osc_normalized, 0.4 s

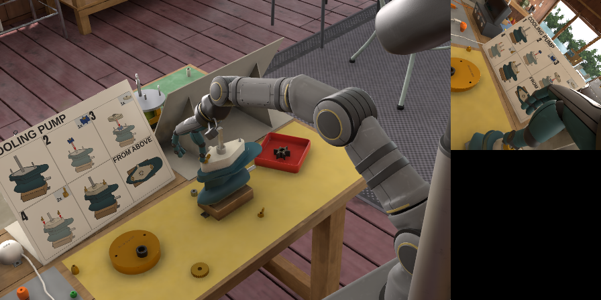R 646 163 183, 0 0 -100, 81 58 0, 45, tips 17 6 105, 17 64 105, 3 64 105. Base. Camera -360 601 1013, 70 -37 -60, -51 -86 -6

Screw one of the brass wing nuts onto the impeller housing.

[0.035, -0.041, 0.003, 0.000, 0.000, 0.000, 0.23, -0.021, 0.032, -0.011, 0.000, 0.000, 0.000, 0.000, 0.000, 0.000, 0.000, 0.000, 0.000]
